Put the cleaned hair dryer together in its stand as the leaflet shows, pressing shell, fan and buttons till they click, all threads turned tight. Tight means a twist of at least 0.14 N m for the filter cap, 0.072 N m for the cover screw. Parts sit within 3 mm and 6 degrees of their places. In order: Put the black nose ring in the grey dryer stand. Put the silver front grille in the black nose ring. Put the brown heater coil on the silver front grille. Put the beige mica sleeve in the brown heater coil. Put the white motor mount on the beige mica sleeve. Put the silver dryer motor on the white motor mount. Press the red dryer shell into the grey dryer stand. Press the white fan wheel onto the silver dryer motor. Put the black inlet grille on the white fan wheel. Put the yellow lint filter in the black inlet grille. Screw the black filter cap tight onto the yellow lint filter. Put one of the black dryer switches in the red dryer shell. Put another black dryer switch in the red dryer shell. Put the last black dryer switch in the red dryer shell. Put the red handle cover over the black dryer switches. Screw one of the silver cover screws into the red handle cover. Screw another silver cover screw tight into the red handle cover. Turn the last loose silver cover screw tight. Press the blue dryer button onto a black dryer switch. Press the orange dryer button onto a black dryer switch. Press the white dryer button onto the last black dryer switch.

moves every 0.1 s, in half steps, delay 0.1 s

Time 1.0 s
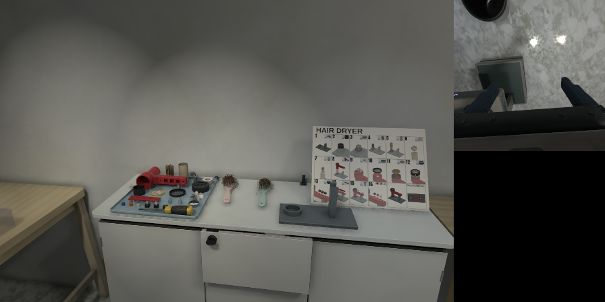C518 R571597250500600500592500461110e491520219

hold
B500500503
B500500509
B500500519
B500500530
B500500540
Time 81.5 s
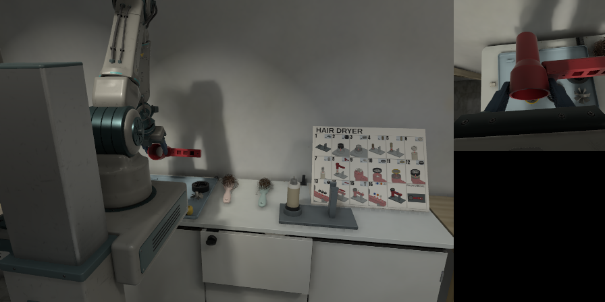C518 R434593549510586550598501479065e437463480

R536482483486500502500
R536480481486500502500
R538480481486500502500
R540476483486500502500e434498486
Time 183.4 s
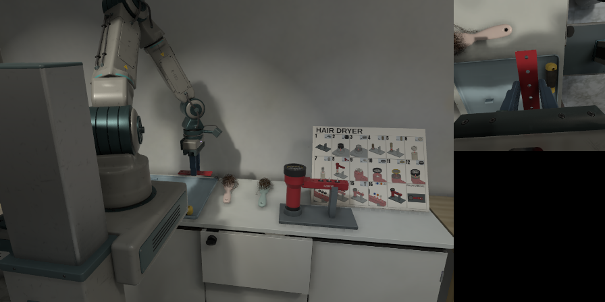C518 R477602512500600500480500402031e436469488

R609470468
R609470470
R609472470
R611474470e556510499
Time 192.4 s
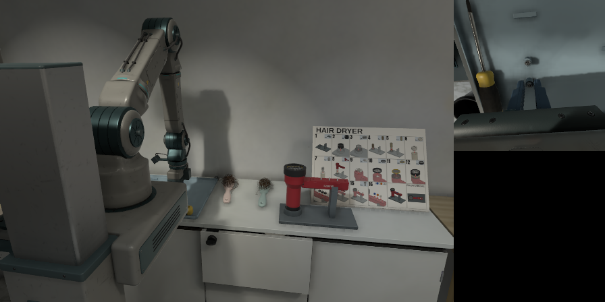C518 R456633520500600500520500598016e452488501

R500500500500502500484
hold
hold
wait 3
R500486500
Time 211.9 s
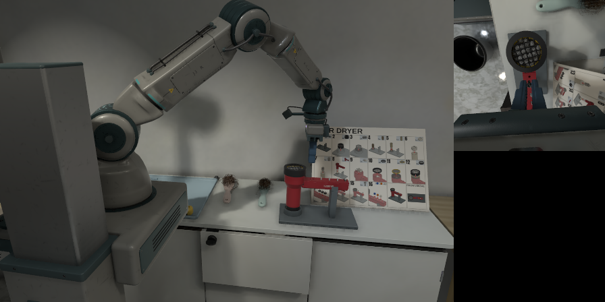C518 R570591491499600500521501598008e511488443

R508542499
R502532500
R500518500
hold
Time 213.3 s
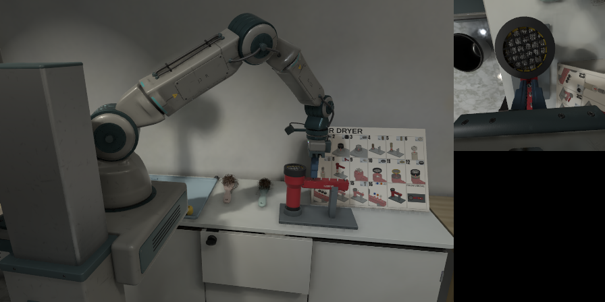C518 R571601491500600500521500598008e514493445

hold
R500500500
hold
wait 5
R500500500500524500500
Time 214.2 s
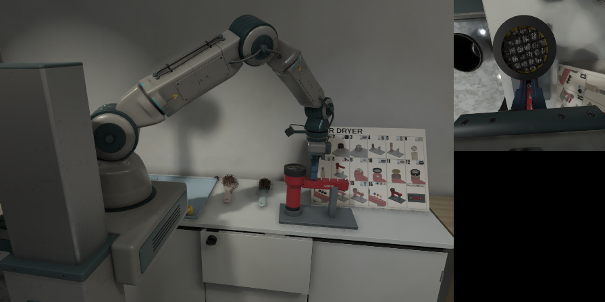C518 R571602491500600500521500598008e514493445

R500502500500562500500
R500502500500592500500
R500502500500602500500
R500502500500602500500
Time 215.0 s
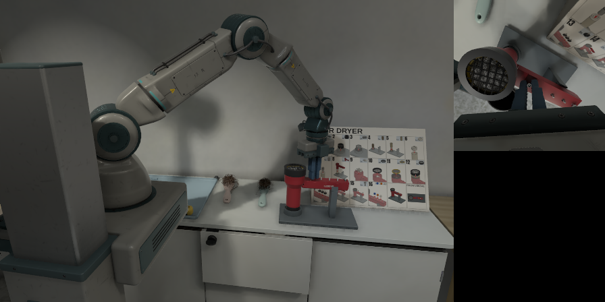C518 R571602490500600500598500520007e509491455

R500502500500602502500
R500502500500602500500
R500502500500602500500
R500502500500602500500
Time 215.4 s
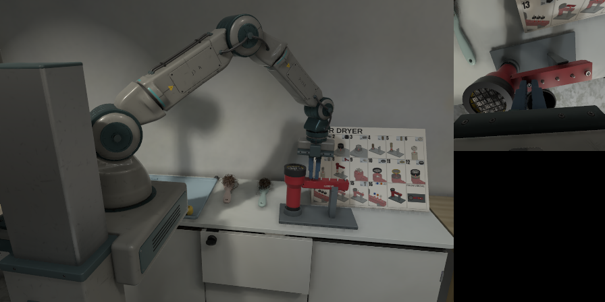C518 R571602490500600500587500451007e506490462

R500502500500602500500
R500502500500602500500
R500502498500600500500
R500502498500600500500
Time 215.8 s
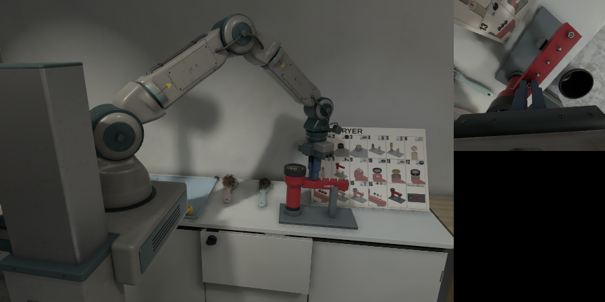C518 R571602491500600500534500406007e503491468

R500502498500602502500
R500502500500602502500
R500502500500602500500
R500502500500602500500
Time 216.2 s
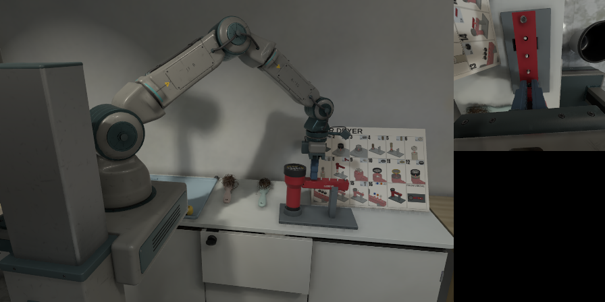C518 R571602491500600500464500407007e500493474

R500502498500602500500
R500502498500600500500
R500502498500600500500
R500502498498602500500
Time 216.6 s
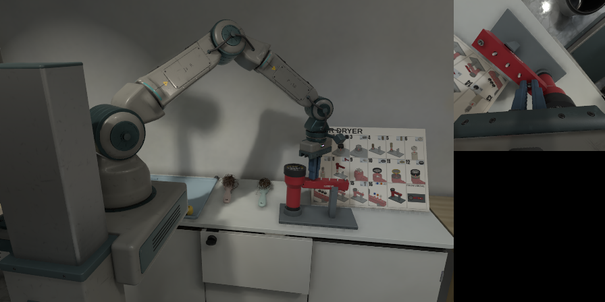C518 R571602491500600500412500452007e497495479

R500502498498602500500
R500502500500602500500
R500502498500602500500
R500502498500596500500
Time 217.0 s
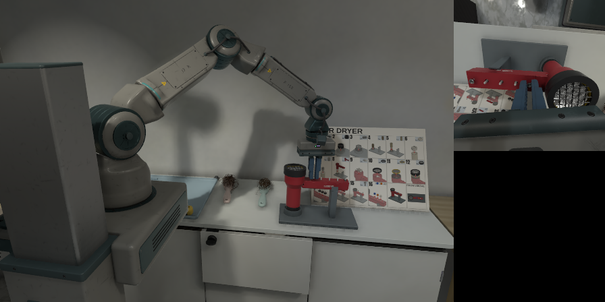C518 R571602491500600500402500522007e495498485

R500502498500562500500
hold
hold
R500502500498500500500
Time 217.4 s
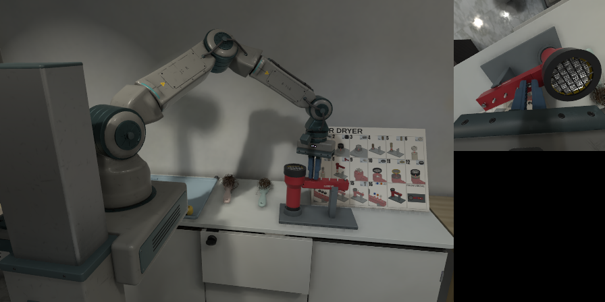C518 R571601491500600500417500555007e494499486

hold
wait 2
R500500498
hold
hold
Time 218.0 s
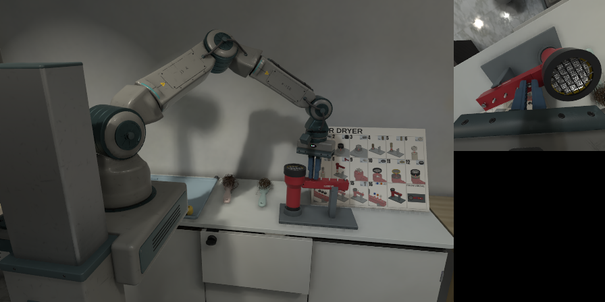C518 R571601491500600500417500555007e494500487

R500502498500500500510
R500502498500500500507
hold
hold
R498498502500492500500
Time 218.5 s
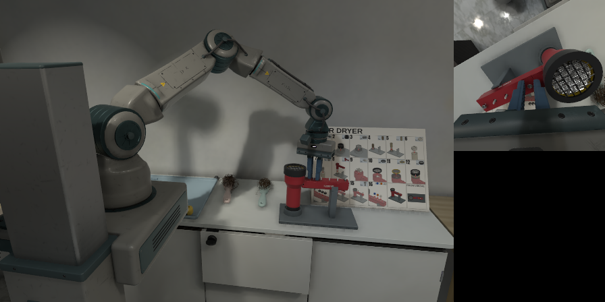C518 R571602490500600500417500555014e494500487

R500498502500456500500
R500500500500416500500
R500500500500394500500
R500500500500388500500
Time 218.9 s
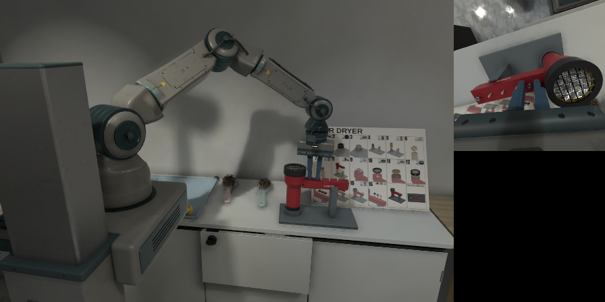C518 R571602491500600500402500520014e496497483

R500498500500388500500
R500498500500388500500
R500500500500388500500
R500500500500388500500
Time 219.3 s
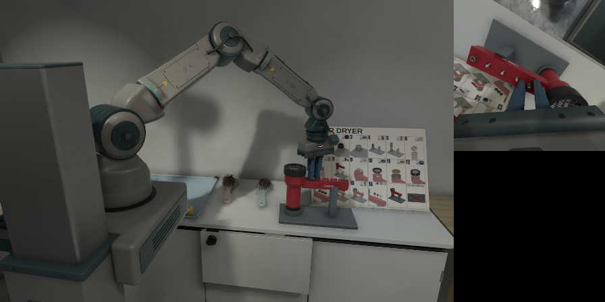C518 R571602491500600499416500445014e499494477

R500500500500388500500
R500500498500388500500
R500500500500388500500
R500498500500388500500
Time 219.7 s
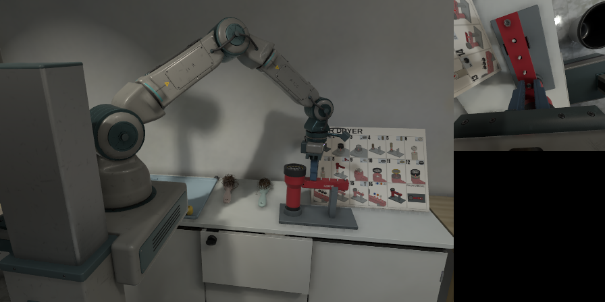C518 R571602490500600499480499402014e502492471

R500500500500390500500
R500500500500390500500
R500500500500388500500
R500500500500388500500
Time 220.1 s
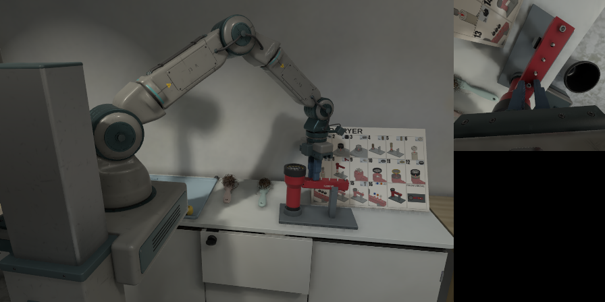C518 R571602490500600499554500416014e505491464

R500500500500388500500
R500500500500388500500
R500500500500388500500
R500500500500390500500
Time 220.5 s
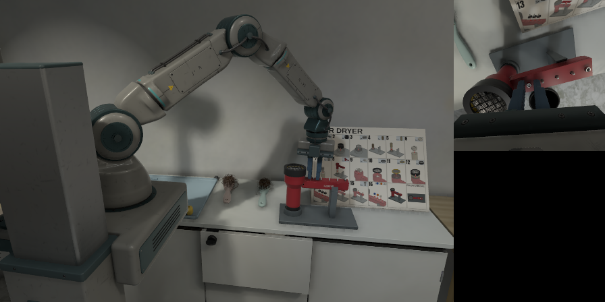C518 R571602490500600499598500479014e508491457

R500500500500390500500
R498500500502388500500
R498500500500388500500
R500500498500388500500
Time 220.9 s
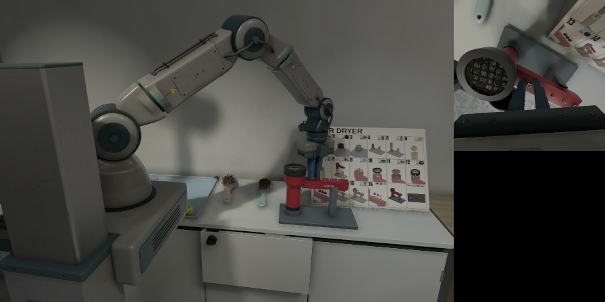C518 R571602490500600500584500554014e512492451

R500500500500388498500
R500500500502396500500
R500500500500432500500
R502500500500472500500
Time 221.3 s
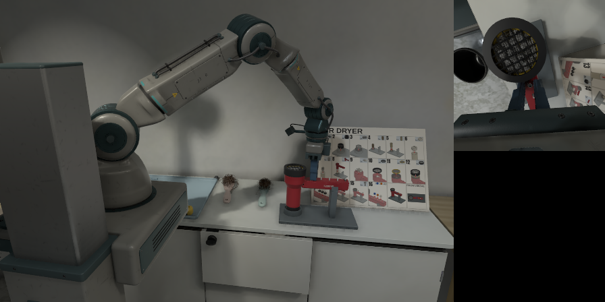C518 R571602490500600500526500597014e514493445

hold
hold
hold
hold
R498500500
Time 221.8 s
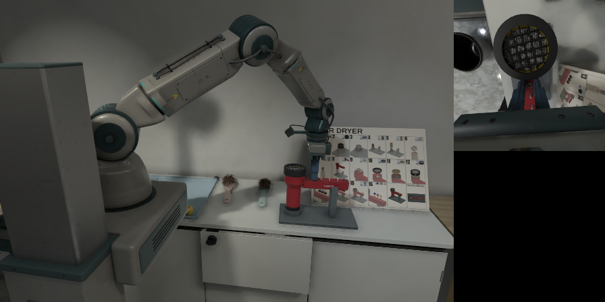C518 R571602490500600500520500598014e514494445

hold
R498500502
R498500502500500500485
hold
hold
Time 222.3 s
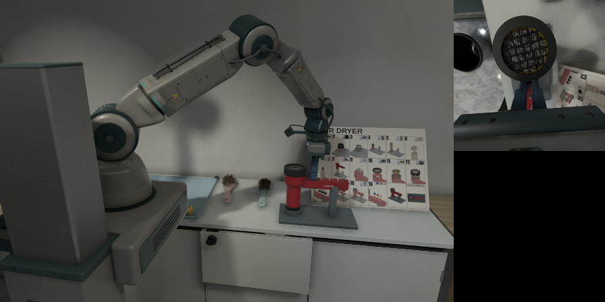C518 R571602491500600500521500598008e514493445

hold
R500500500500508500500
R500500500500546500500
R500500500500590500500
R500500500500614500500
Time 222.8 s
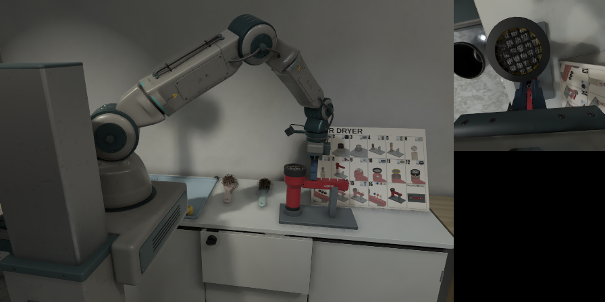C518 R571602491500600500549500587008e513492448

R500500500500620500500
R500500498500620500500
R500500498500620500500
R500500498500618502500
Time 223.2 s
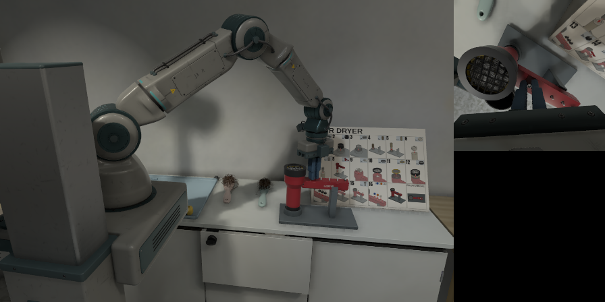C518 R571602491500600500598500522008e509491455

R500500500500618502500
R498500500500620500500
R498500500500620500500
R500502500500620500500
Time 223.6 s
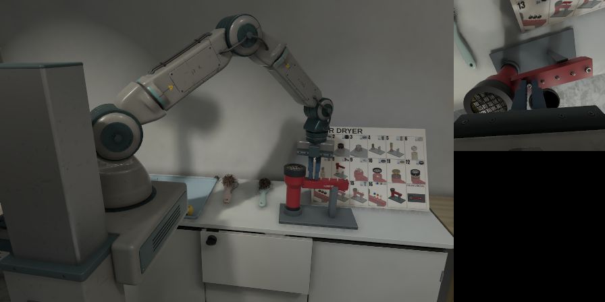C518 R571602491500600500582500442008e506490462

R500502498500620502500
R500502498500620502500
R498500498500620502500
R498500500498618502500
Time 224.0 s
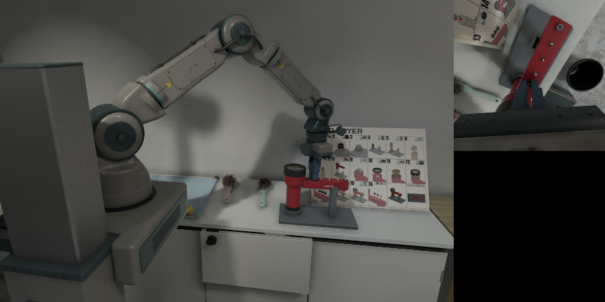C518 R571602490500600500511500401008e503491469

R498502500498618500500
R498502500498620500500
R500502498500620500500
R500502498500620502500
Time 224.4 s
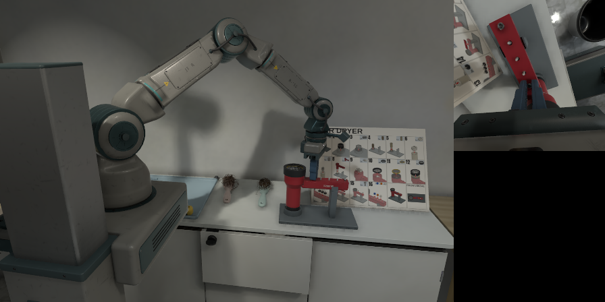C518 R571602491500600500434500425008e499494476

R500502498500620500500
R498502500500620500500
R498502498500618500500
R500502498500618500500
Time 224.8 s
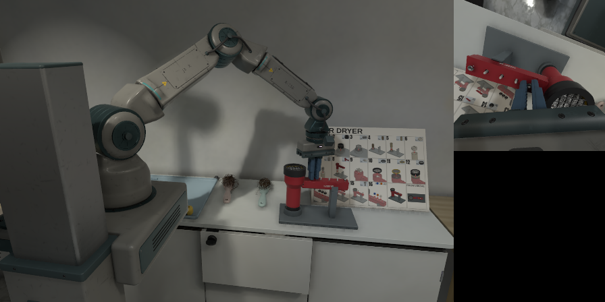C518 R571602491500600500400500499007e496497482

R500502498498620500500
R500502498498620500500
R500500498500612500500
R500500498500574500500
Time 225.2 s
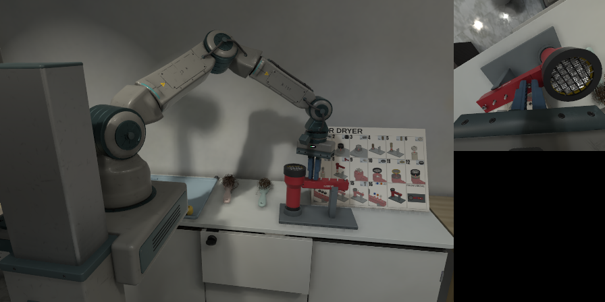C518 R571602491500600500431500572007e493501488

R500500500500530500510
R500500500498506500507
hold
R500500500
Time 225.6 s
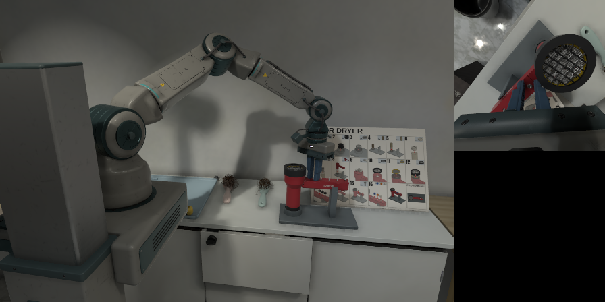C518 R571602491500600500442500581014e493502489

R500500500500490500500
R500500498500452500500
R500500500500410500500
R500500500500386500500
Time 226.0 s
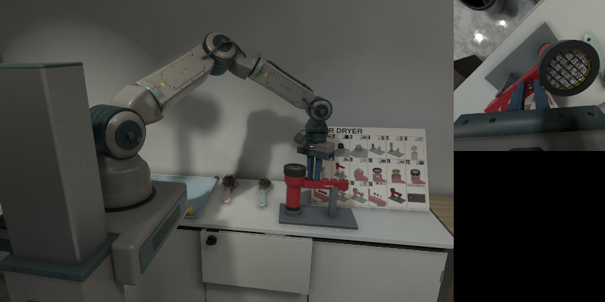C518 R571602490500600499420500560014e494500487

R500500500502380500500
R500500500502380500500
R500498500500380500500
R500500502500380500500
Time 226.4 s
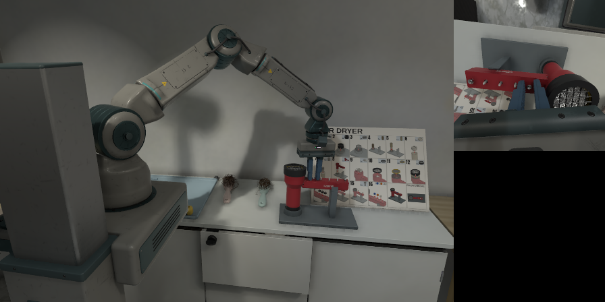C518 R571602490500600500402500480014e497496481

R500500502500380500500
R500500500500382500500
R500498500500380498500
R500500500500380500500
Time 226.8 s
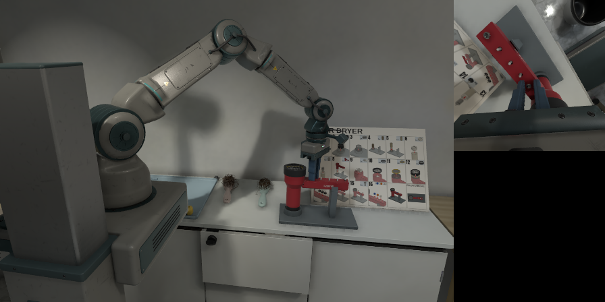C518 R571602491500600499449500414014e500493474

R500500500500380500500
R500500500500382500500
R498500500500380500500
R498500500500380500500
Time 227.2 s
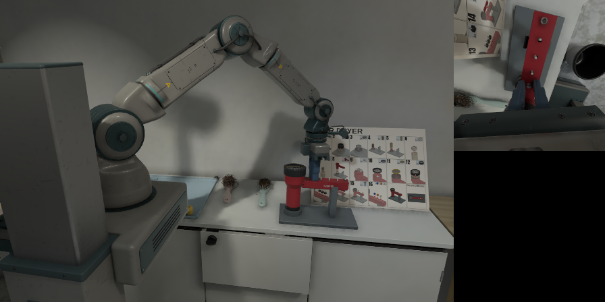C518 R571602490500600499530499405014e503491467

R500500500500380500500
R500500500500382500500
R500500500500382500500
R500498500500380500500
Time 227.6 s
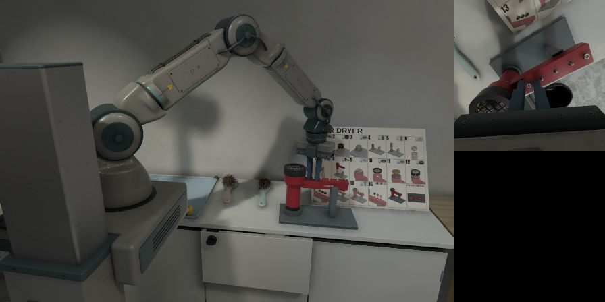C518 R571603490500600499591500458014e507491460

R500500500500380500500
R500500500500380500500
R500500500500380500500
R500500500500380498500
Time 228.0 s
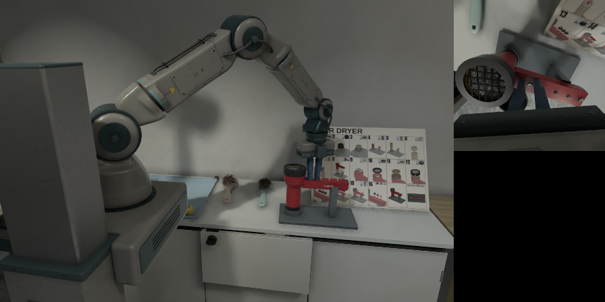C518 R571603490500600499592501540014e511491453

R500500500500382498500
R500500500500382500500
R500500500500388500500
R500500500500426500500
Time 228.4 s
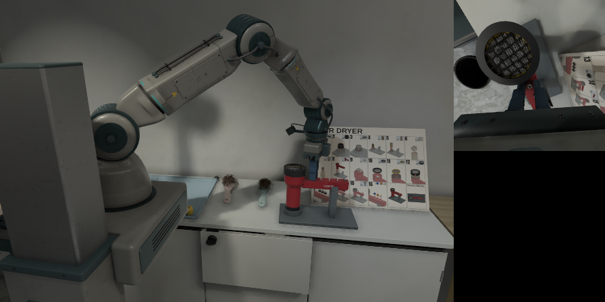C518 R571603490500600499533501594014e514493446

hold
hold
hold
hold
hold
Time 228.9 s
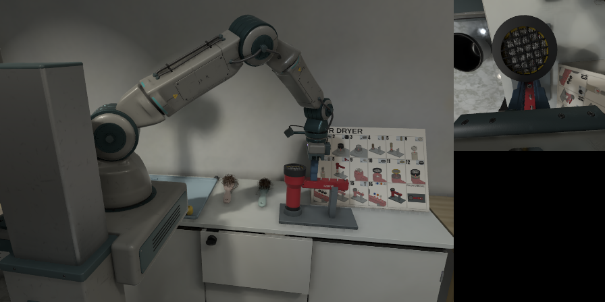C518 R571603490500600499521501598014e514494445

hold
R500498500500500500485
hold
hold
hold
